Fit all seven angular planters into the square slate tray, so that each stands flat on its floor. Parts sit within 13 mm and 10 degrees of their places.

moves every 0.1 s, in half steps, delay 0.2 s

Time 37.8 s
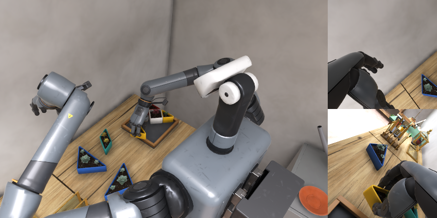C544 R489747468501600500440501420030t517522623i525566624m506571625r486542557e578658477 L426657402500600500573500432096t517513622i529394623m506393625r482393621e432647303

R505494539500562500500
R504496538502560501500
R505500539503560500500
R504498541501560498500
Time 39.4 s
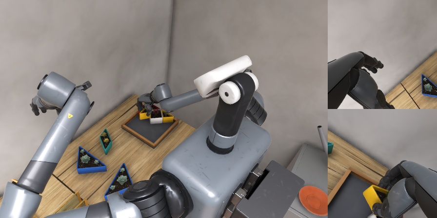C544 R492748501500600499436500577030t516522623i525566624m506571625r486543557e594670472 L426657402500600500573500432096t517513622i529394623m506393625r482393621e433647303

R501500508501518498500
hold
R500498500
hold
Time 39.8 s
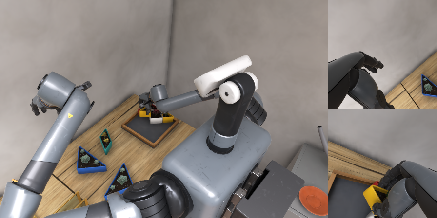C544 R492749504500600500448501586030t516522623i525566624m506571625r486543557e592672471 L426657402500600500573500432096t517513622i529394623m506393625r482393621e432647303

R500500500502498501500
R495500494503490500500
R491502488503484500500
R493504490502486501500e498494503
R496510495502492501500
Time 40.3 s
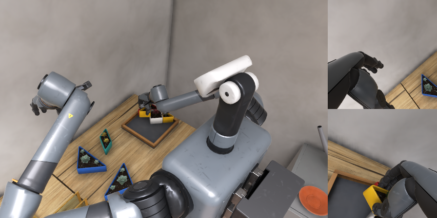C544 R491749503500600501443499582030t516522623i525566624m506571625r486543557e592672471 L426657402500600500573500432096t517513622i529394623m506393625r482393621e433647303

R498516499
R501524498500498500500
R503526500
R504526501
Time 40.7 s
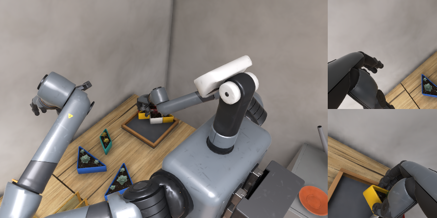C544 R491753502500600502440498580030t516522623i525566624m506571625r486543557e591673471 L426657402500600500573500432096t517513622i529394623m506393625r482393621e433647303

R504526501
R503524500
R503522500
R503518500
